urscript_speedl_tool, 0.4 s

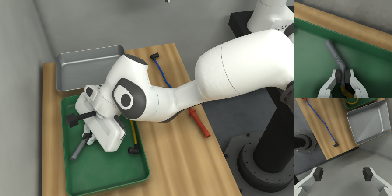R 14 510 860, -20 94 -29, -97 -15 16, 80. L -187 734 462, -53 76 -38, -58 0 82, 8. Camera 1557, -1 77 64, 100 2 0

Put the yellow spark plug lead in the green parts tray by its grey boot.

speedl(in_tool([0.001, 0.000, 0.001, 0.00, 0.00, 0.00]), a=5) # right
rq_move(0) # right
speedl(in_tool([0.001, -0.001, 0.005, 0.00, 0.00, 0.00]), a=5) # left
rq_move(254) # left
